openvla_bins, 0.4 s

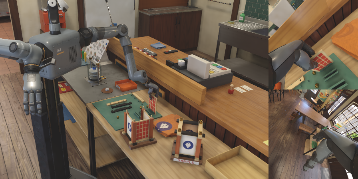R -405 64 1187, -2 90 44, 17 44 -88, 96, tips 17 -13 122, 29 106 123, 6 107 125, -18 107 121. L 145 60 2144, -2 90 45, -90 18 -40, 19, tips 17 -29 124, 25 -65 125, 6 -64 125, -13 -40 66. Base. Camera 1149, 2 -89 -45

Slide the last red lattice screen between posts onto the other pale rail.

128 128 128 128 128 128 255 128 128 128 128 128 128 128 128 128 128 128 128 127 128 128 128 128 128 31 128 124 128 127 131 128 128 131 128 128 128 128 128 128 128
